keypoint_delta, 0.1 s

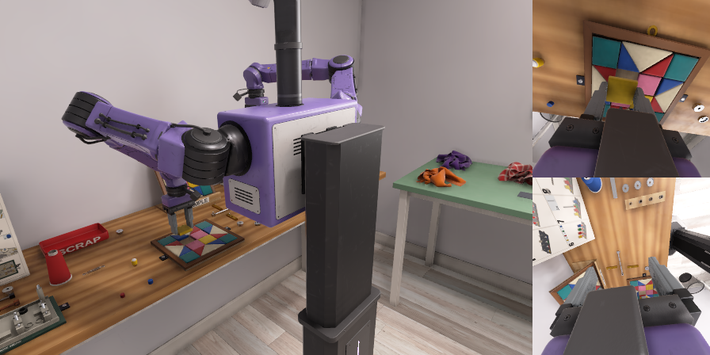R -46 244 1346, 0 100 0, 70 0 -72, 94. L -311 507 985, -1 100 0, 71 1 70, 48. Base. Camera 577, -2 33 94, 100 5 0

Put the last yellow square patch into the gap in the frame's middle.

R500500499 L507505506495501497506501508 B500500500
